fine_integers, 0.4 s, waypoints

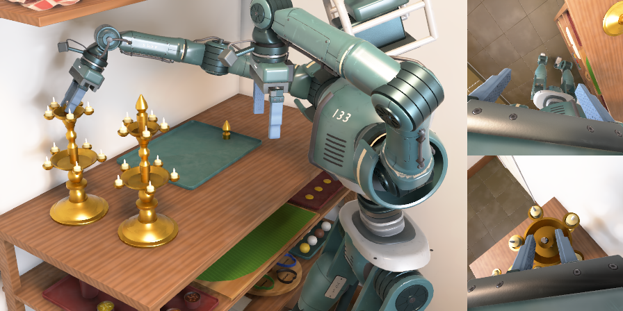R 720 -340 323, 55 16 -82, 29 -96 0, 34. L 316 156 468, 0 0 -100, 0 -100 0, 110. Base. Camera 599 1182 921, -19 -87 -45, -98 20 2
71951,-33992,32261,-28858,-4289,-9083,3444,31621,15629,46821,31411,22,9,11000,0,0,0

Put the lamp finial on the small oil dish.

67537,-36355,36220,-28902,-4167,-9092,4044,31620,15635,46829,31410,22,9,11000,1,1,0
